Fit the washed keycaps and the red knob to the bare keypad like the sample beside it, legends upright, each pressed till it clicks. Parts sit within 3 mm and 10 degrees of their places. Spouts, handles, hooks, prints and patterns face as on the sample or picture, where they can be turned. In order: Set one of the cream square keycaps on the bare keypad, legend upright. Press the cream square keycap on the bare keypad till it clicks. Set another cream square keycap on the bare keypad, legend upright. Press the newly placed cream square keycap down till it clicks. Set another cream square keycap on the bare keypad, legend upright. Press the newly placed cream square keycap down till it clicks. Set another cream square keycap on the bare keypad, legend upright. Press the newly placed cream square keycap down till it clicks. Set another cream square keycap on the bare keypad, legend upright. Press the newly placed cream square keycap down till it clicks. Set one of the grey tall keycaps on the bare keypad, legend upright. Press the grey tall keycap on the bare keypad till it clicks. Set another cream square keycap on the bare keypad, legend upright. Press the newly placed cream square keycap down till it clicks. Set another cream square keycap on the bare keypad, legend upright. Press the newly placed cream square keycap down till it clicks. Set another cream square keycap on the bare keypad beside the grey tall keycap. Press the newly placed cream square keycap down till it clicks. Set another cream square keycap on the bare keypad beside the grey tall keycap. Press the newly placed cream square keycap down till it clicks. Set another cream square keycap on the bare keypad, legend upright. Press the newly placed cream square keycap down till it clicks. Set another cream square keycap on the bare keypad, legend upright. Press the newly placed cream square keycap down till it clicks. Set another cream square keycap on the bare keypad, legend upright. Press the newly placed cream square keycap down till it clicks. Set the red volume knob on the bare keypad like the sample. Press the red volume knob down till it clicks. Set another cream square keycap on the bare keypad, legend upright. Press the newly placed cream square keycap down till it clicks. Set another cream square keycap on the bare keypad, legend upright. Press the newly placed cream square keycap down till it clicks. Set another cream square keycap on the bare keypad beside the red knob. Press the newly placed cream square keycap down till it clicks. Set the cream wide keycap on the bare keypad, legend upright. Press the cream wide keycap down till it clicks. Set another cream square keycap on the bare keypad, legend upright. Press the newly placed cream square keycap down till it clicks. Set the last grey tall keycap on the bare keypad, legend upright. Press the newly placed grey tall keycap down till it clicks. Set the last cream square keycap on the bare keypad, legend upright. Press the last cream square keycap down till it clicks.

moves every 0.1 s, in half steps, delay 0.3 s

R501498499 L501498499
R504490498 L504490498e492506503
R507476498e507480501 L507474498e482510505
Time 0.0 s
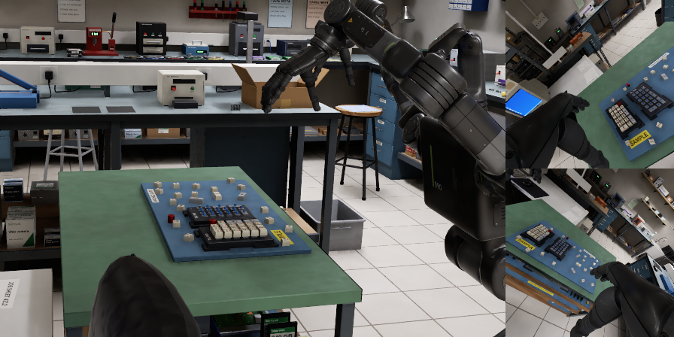C515 R560564736500600500402500478096t515488623i521606624m504606625r487607622l472604602e619565790 L527566638500600500598500522096t515512623i521394624m504394625r487393622l472396602e589544578

R508458499500500503500e514460502 L508456499500500503500e478506510
R507446498e517446502 L506444500e480498517
R504442498e517438499 L504442498e483492522
R501452499e513444501 L501454499e488488519
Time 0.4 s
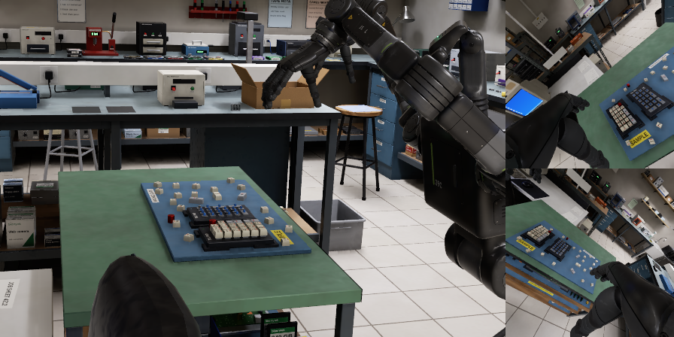C515 R561560736500600500402499478096t515488623i521606624m504606625r487607622l472604602e620561790 L528561638499600500598501522096t515512623i521394624m504394625r487393622l472396602e586545579

R499454499e513446501 L500458497e490486518
R497458497e510448501 L497460497e491488519
R496462496e509452502 L497466497e488494519
R497478497501500499500e503466505 L496482496500500497500e485506516
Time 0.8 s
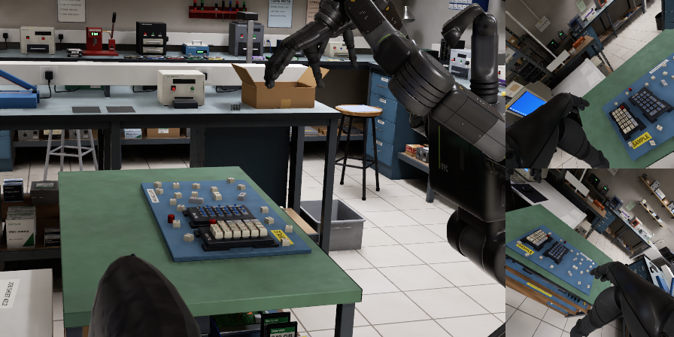C515 R561549736499600500402499478096t515488623i521606624m504606625r487607622l472604602e624548790 L528551638499600500598501522096t515512623i521394624m504394625r487393622l472396602e584543582

R498492496 L497496497e487514515
Le492512509
hold
hold
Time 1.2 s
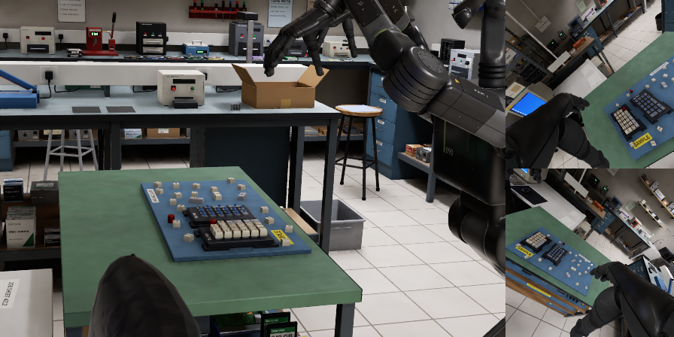C515 R560544736500600500402500478096t515488623i521606624m504606625r487607622l472604602e625540791 L527546638500600500598500522096t515512623i521394624m504394625r487393622l472396602e581543586

hold
hold
B504494501
B512484503
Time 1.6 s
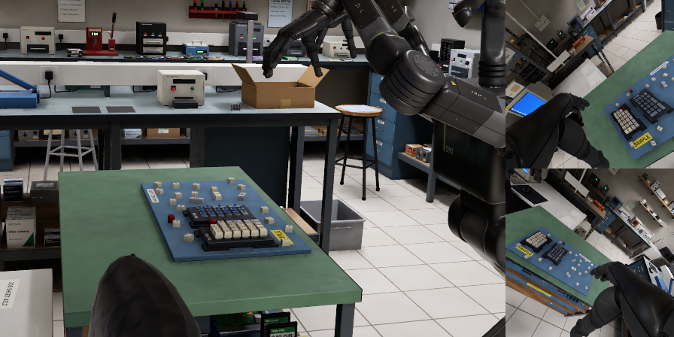C515 R560545736500600500402500478096t515488623i521606624m504606625r487607622l472604602e625541790 L527547638500600500598500522096t515512623i521394624m504394625r487393622l472396602e581544586

B521472506
L488504508 B529463507
B534456508
R492502503499500499500 B535454509
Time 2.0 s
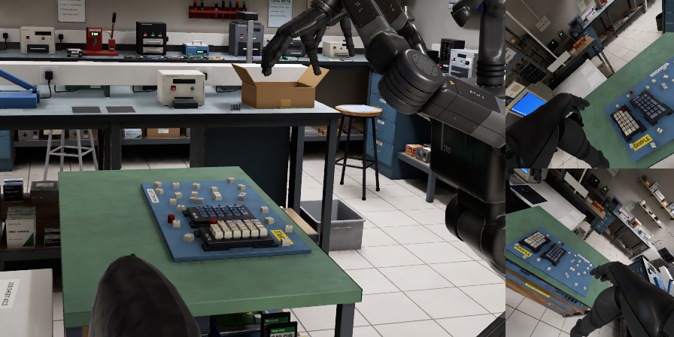C515 R555544739499600501403499477096t515488623i521606624m504606625r487607622l472604602e617541796 L523546641500600500597500523096t515512623i521394624m504394625r487393622l472396602e576544591

B534455509
B530461507
B523470506
L509496490501500501500 B515481504
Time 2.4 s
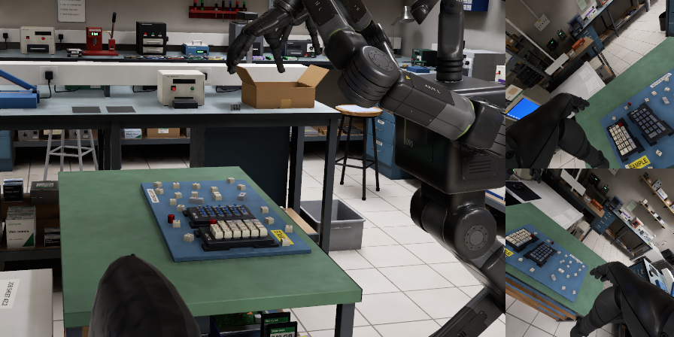C515 R529545756500600500403500474096t515488623i521606624m504606625r487607622l472604602e595541810 L500547657501600499597500526096t515512623i521394624m504394625r487393622l472396602e558544604

B506493502
hold
hold
hold
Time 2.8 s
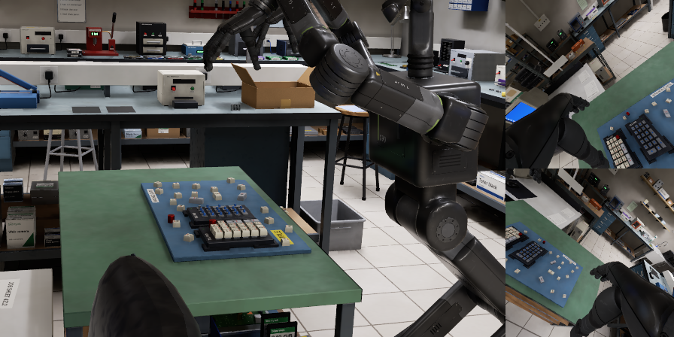C515 R521545759500600500404500473096t515488623i521606624m504606625r487607622l472604602e584540817 L493547660501600500596500527096t515512623i521394624m504394625r487393622l472396602e550544610

hold
hold
hold
hold
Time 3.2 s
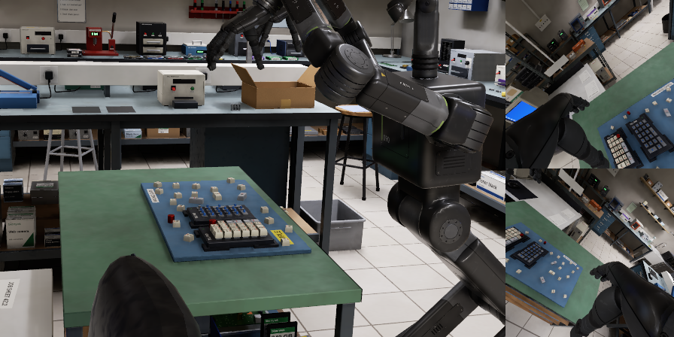C515 R523544759500600500404500473096t515488623i521606624m504606625r487607622l472604602e584541817 L495546659500600500596500527096t515512623i521394624m504394625r487393622l472396602e550544610

hold
hold
hold
hold
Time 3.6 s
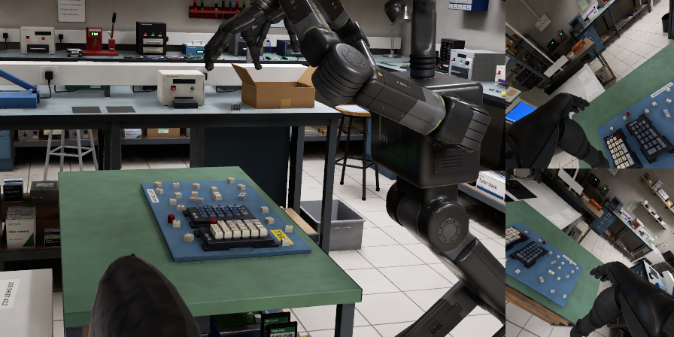C515 R522545759500600500404500473096t515488623i521606624m504606625r487607622l472604602e584540817 L494547659500600500596500527096t515512623i521394624m504394625r487393622l472396602e550544610

Ri499500500m500493500r500499500
Ri497500500m500467494r500480501l501492504
Ri495500500m501444473r501448487l503463506
Ri495500500m502448456r502437457l507439486
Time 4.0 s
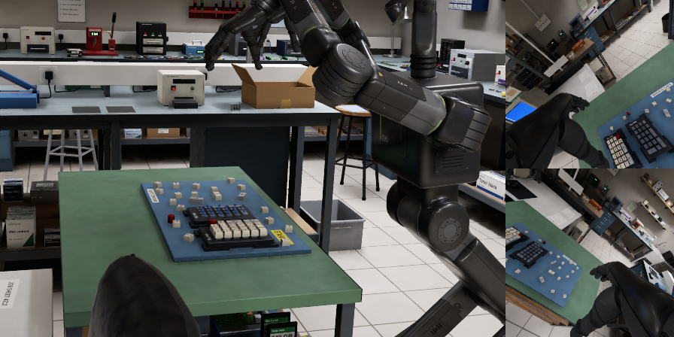C515 R522545759500600500404500473096t515488623i521606624m504605625r487607622l472604602e584541817 L494547660500600500596500527096t515512623i521394624m504394625r487393622l472396602e550544610

Rm501471460r502457447l507445457
Rr502485460l504472453
Rm501497492r501498486l501496471
Rm501499494r500500498l500501493
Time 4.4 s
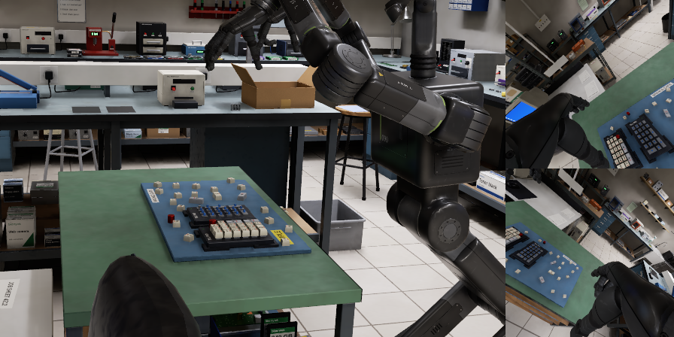C515 R522545759500600500404500473072t515488623i516605624m505545585r489541584l478543590e584541817 L494547660500600500596500527096t515512623i521394624m504394625r487393622l472396602e550544610

Rr500500497l500501497
Rm500501497r500500498l500500498
Rt500501500i500496501r500500497
R495506493t500506502i500488502 L506498487e505498488
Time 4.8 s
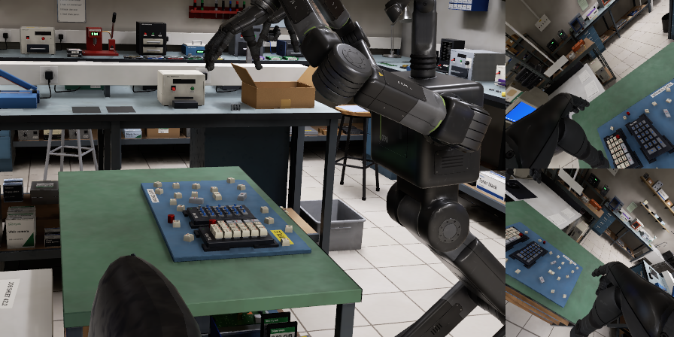C515 R522545759500600500404500473072t515488623i515605624m506543575r490540569l479539562e584541817 L494547660500600500596500527096t515512623i521394624m504394625r487393622l472396602e550544610

R487518488t500511502i500483498 L513498474e515488471
R482526484t500514501i500486495 L525498447e533478441
R482526481t500512499i500489488 L539498420e553476413
R482526481t500509495i501489485 L552496393e576470393
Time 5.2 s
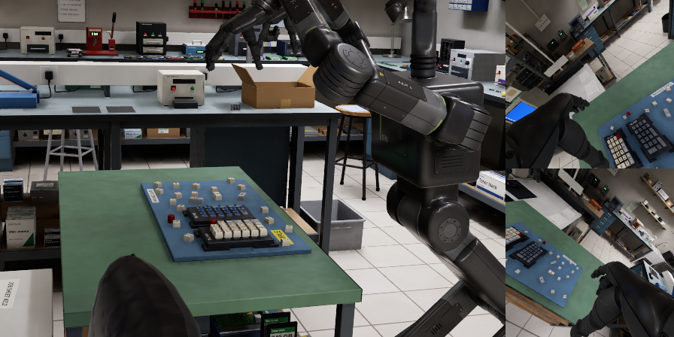C515 R521546758500600500404500473061t515493624i515593625m506544574r490540567l479539560e583541817 L495546658500600500596500527096t515512623i521394624m504394625r487393622l472396602e552543607

R482526484t500509488i501489488 L559496379e597466388
R482528484t500511484i501490494 L562498373e605478393
R481528486t500509486i501491498 L562498376e596502406
R479528487t501511492i501495500 L561498377e586522418
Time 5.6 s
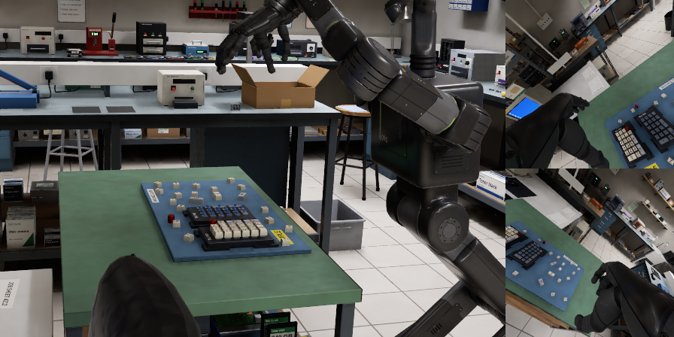C515 R517552755500600500404500473037t516508620i516577609m506544574r490540566l479539560e581541817 L504546638500600500596500527096t515512623i521394624m504394625r487393622l472396602e566537587

R479528487t501510497i500495500 L559498376
R479528484t501510499i500498500 L560500375
R481528483t501507498i502490496m500500499r500500498l500500499 L560500375
R482528484t500497500i500498500m500500501r500500499l501500500 L562498373
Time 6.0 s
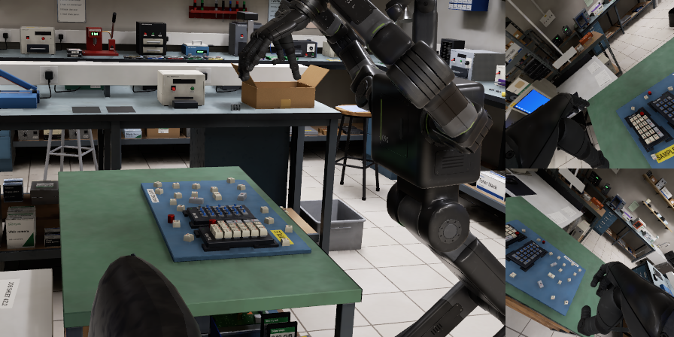C515 R512558752500600500404500473020t516521607i517569608m506544574r490540566l479539560e579542817 L517546613500600500596500527096t515512623i521394624m504394625r487393622l472396602e585540569

R481528486t500500501 L562498373e585538458
R479526487t500501501m500500501r500500501 L560500375e586532466
R478528486 L559498376
R478528486t501509496i502491496m500500498r500500499l500500499 L557498385
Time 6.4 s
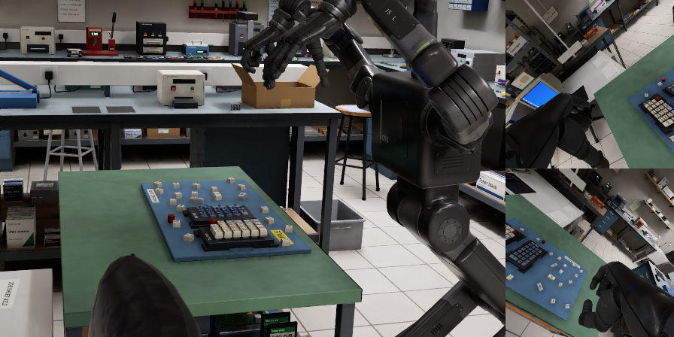C515 R508565749500600500404500473015t517524606i518564607m506544574r490540565l479539559e577541816 L529546588500600500596500527096t515512623i521394624m504394625r487393622l472396602e602549559

R479528487t500501500i500501500m500500499r500501500l499500500 L552500393
R479528487 L539500417
R479528487i499505502m500500501r500500501l500500501 L525498445
R484520491 L511498475
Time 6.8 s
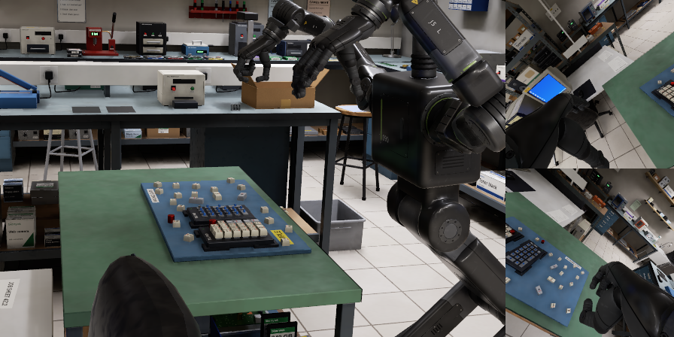C515 R504570746500600500404500473006t517531605i519561606m506544573r490540565l479539559e574539814 L541547564500600500596500527096t515512623i521394624m504394625r487393622l472396602e616555555

R491510498l501500500 L504498493
hold
hold
hold
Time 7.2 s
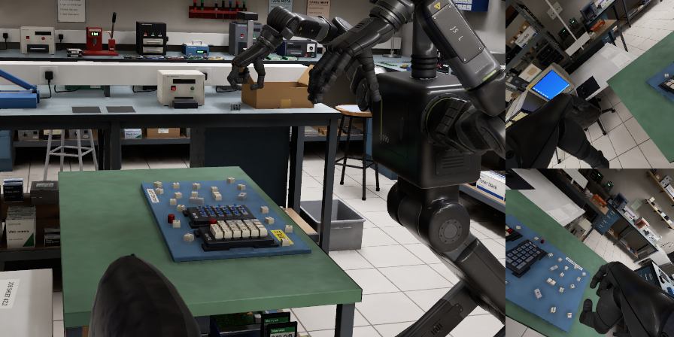C515 R501575744500600500404500473011t517528607i518566608m506544574r490540566l479539560e572538813 L545547556500600500596500526096t515512623i521394624m504394625r487393622l472396602e619556554

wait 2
L497498500
R499498501
L499498501
R500498500
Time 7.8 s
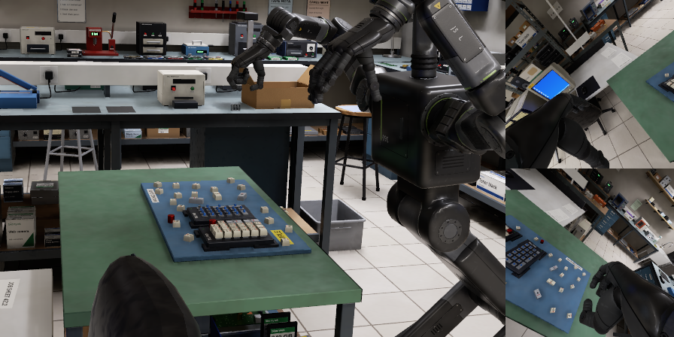C515 R501575744500600500404500473011t517528607i518566608m506544574r490540566l479539560e572538813 L545546556500600500596500527096t515512623i521394624m504394625r487393622l472396602e619556554

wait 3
R500498500499502499500
R501498496493504496500
R504500490486506495500e503504503
R505500486477510493500e506508505
